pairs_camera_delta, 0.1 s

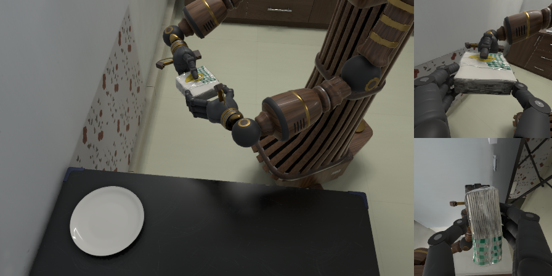R -38 -179 1130, 34 77 -54, -1 58 82, 40, tips 0 -30 145, 23 28 147, 0 28 147, -23 28 147. L -6 -136 1092, -47 -52 71, 88 -39 28, 94, tips 0 58 144, 23 -51 146, 0 -53 146, -23 -46 147. Camera 1713, 1 -58 -82

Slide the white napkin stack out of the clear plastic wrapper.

R: position x=+1 y=+1 z=-1 grip=-1 thumb thumb_x=+0 thumb_y=+2 thumb_z=+0 index index_x=+0 index_y=-2 index_z=+0 middle middle_x=+0 middle_y=-2 middle_z=+0 ring ring_x=+0 ring_y=-3 ring_z=+0 | L: position x=+0 y=+0 z=+0 grip=-16 thumb thumb_x=+0 thumb_y=-6 thumb_z=+1 index index_x=+0 index_y=+4 index_z=+0 middle middle_x=+0 middle_y=+7 middle_z=+1 ring ring_x=+0 ring_y=+0 ring_z=+0
